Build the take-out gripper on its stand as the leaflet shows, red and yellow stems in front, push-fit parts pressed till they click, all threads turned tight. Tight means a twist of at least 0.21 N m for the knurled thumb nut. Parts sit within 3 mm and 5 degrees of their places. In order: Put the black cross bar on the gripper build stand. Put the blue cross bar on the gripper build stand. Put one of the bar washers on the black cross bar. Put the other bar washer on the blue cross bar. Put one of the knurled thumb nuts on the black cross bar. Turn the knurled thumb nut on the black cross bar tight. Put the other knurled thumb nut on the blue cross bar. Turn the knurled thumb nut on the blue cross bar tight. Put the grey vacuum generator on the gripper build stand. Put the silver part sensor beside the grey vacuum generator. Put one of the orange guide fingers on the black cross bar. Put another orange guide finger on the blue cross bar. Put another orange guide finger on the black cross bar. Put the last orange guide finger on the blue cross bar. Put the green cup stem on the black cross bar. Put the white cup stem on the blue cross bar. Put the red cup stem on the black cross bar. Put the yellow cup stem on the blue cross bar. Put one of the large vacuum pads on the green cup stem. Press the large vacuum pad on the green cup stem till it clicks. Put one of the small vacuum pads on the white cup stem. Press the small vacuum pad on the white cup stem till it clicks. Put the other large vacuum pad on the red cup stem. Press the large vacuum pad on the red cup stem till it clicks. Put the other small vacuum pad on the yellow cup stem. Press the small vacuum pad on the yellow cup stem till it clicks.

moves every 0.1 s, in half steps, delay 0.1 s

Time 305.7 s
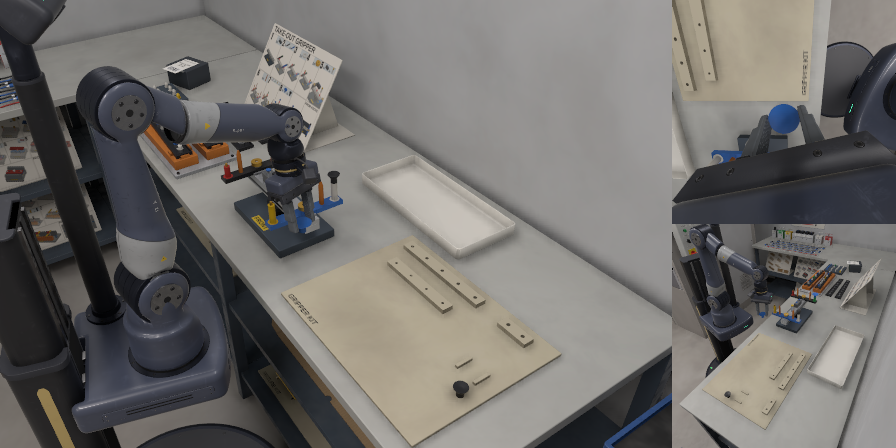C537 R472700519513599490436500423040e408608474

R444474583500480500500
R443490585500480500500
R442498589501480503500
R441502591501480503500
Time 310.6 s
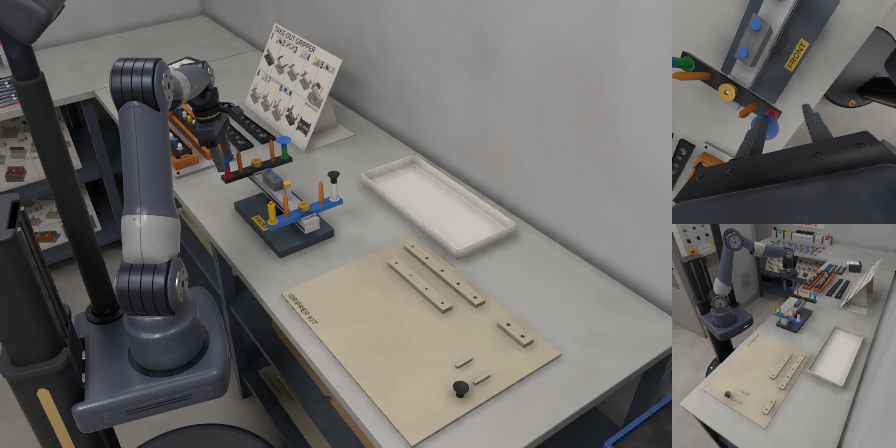C537 R422705589516599499487502401053e408617511

R501512498
R501486498
R501474498
R501478498
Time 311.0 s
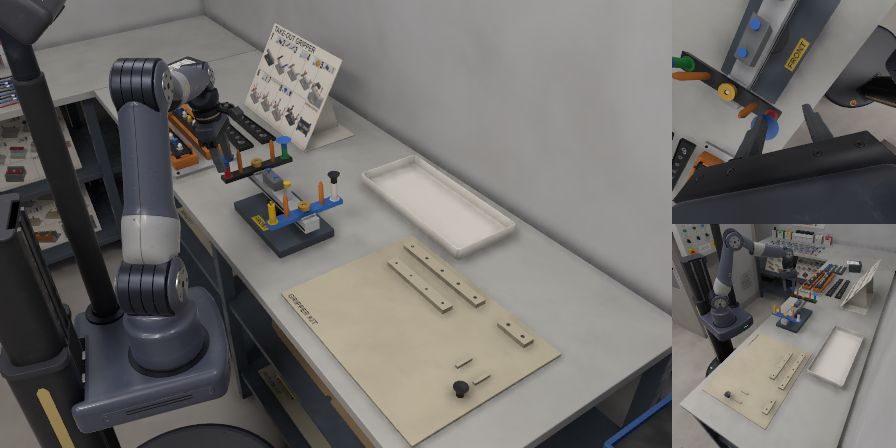C537 R422704589516599499487501401053e408617511

hold
hold
hold
R506460490500498500491
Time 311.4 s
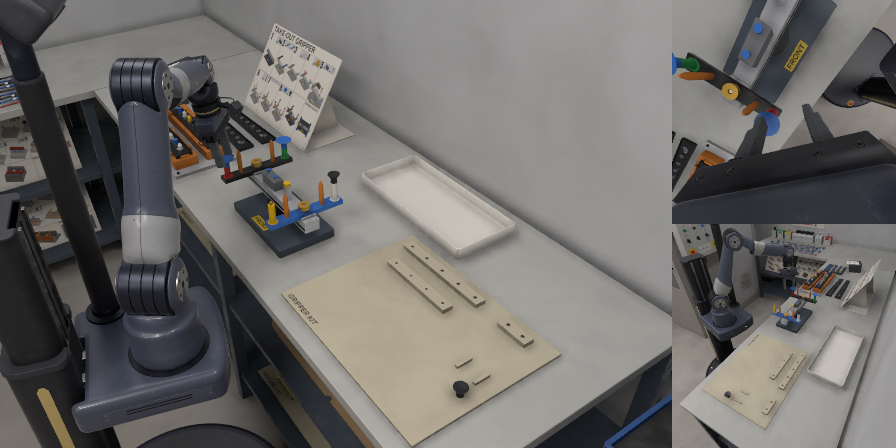C537 R422702589516599498487500401053e408617511

R517426479
R536428458500500500500
R552448439
R564472424
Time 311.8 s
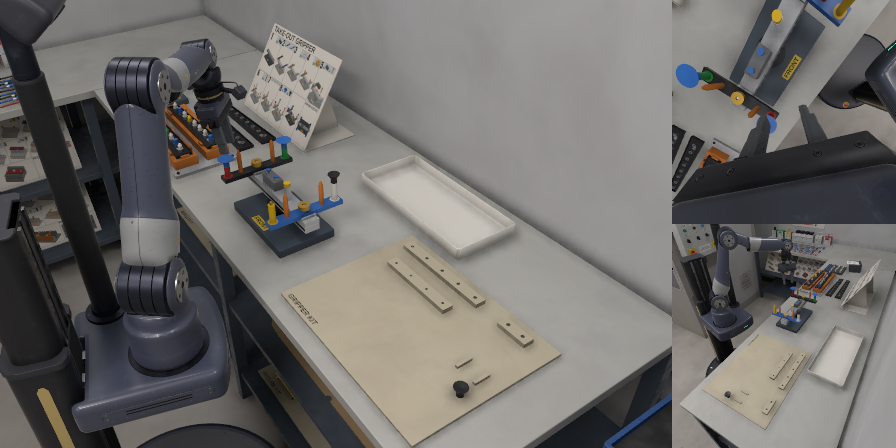C537 R428689583516599498488500401044e409614504

R568494419
R569508417
R567516421
R567522421
